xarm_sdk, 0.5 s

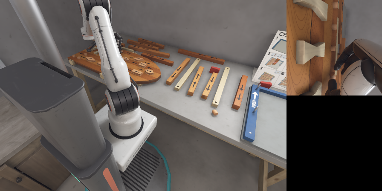R 539 416 905, 44 -58 -68, 80 60 0, 15, tips 24 41 155, 25 92 156, 9 62 105, -14 57 94, -30 56 85. Base. Camera -234 -299 1409, 60 41 -69, 55 -83 -1
arm.set_servo_cartesian([539.3, 416.5, 905.0, 180.0, 46.8, 126.8])
arm.set_gripper_position(92)
arm.move_thumb(24.1, 40.7, 154.7)
arm.move_index(24.6, 91.9, 156.5)
arm.move_middle(8.8, 61.9, 105.2)
arm.move_ring(-13.9, 57.1, 94.0)
arm.move_little(-30.3, 55.6, 84.6)
base.move(0.0, 0.0, 0.0)

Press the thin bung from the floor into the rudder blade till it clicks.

arm.set_servo_cartesian([539.5, 416.5, 901.4, 180.0, 46.8, 126.8])
arm.set_gripper_position(86)
arm.move_thumb(25.9, 41.4, 154.5)
arm.move_index(23.7, 92.3, 156.8)
arm.move_middle(8.7, 61.9, 105.4)
arm.move_little(-30.0, 55.7, 84.7)
